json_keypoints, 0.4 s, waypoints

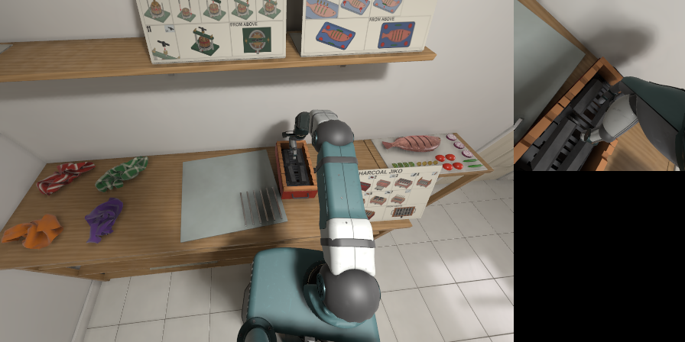R 690 68 168, -44 -9 -89, 88 15 -45, 44, tips 15 6 124, 15 87 125, 6 44 74. Base. Head 7 55. Camera 12 182 953, 57 7 -82, 12 -99 0
{"arm": {"points": [743.2, 79.1, 274.7, 662.0, 63.5, 182.0, 718.5, 72.9, 153.1], "thumb": [15.2, 6.2, 124.5], "index": [15.2, 87.1, 125.3], "middle": [6.5, 43.6, 73.9]}, "base": [0.0, 0.0, 0.000], "head": [0.120, 0.961]}

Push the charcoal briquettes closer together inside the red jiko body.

{"arm": {"points": [735.8, 118.6, 249.5, 654.3, 104.8, 156.8, 710.8, 114.2, 128.0], "thumb": [15.2, 6.3, 124.5], "index": [15.0, 87.6, 125.1], "middle": [5.7, 43.6, 73.7]}}
